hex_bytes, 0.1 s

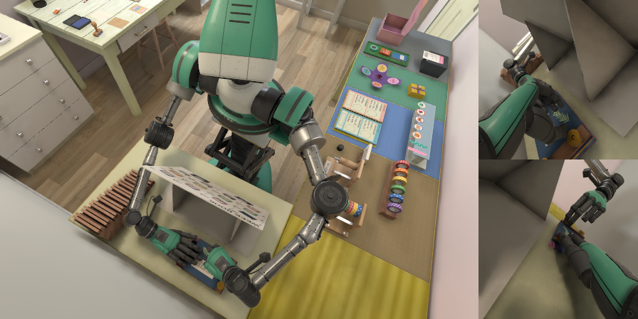R -163 966 163, 35 92 -15, 81 -38 -44, 30, tips 55 104 75, 27 143 97, 4 154 102, -17 145 97, -40 123 85. L -18 885 110, -6 99 10, 70 11 -70, 31, tips 12 -24 124, 24 -70 125, 6 -70 125, -10 -40 66, -21 -39 60. Base. Camera 1739, 5 87 49, 100 -5 0

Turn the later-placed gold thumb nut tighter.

800800800800800800D958008008008008008008008008007FF8107F180080080089E80F7FC800800800B2D7FF81E809800800800800800800800800800800800800800800800
